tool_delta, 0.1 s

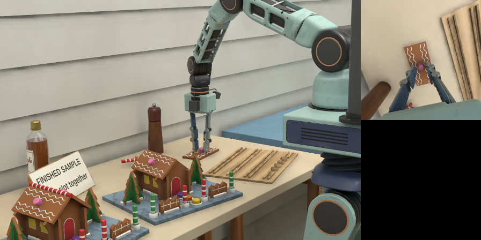R 58 512 1909, 0 100 0, 85 0 -53, 32. Base. Camera 549, -1 22 98, 100 3 0

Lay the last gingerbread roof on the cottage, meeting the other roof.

R500499505500500500500
